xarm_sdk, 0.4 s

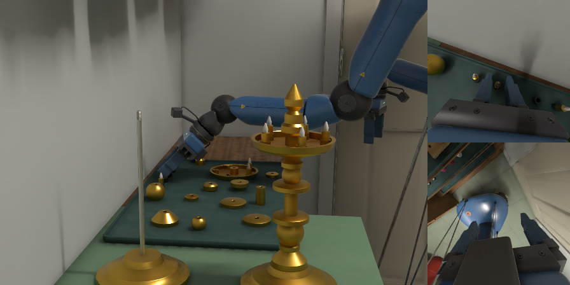R 272 -215 843, 0 0 -100, 0 -100 0, 94. L 665 356 820, 59 39 -70, 55 -83 0, 29. Base. Camera -180 1589 1230, 48 -85 -22, -87 -49 0
right.set_servo_cartesian([272.0, -215.3, 842.7, 180.0, 0.0, 0.0])
right.set_gripper_position(850)
left.set_servo_cartesian([664.7, 355.7, 820.4, 179.7, -45.3, 33.6])
left.set_gripper_position(266)
base.move(0.0, 0.0, 0.0)

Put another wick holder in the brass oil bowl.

right.set_servo_cartesian([272.0, -215.3, 842.9, 180.0, 0.0, 0.0])
left.set_servo_cartesian([664.4, 355.7, 820.1, 179.7, -45.2, 33.6])
left.set_gripper_position(3)
base.move(0.1, 0.0, 0.0)
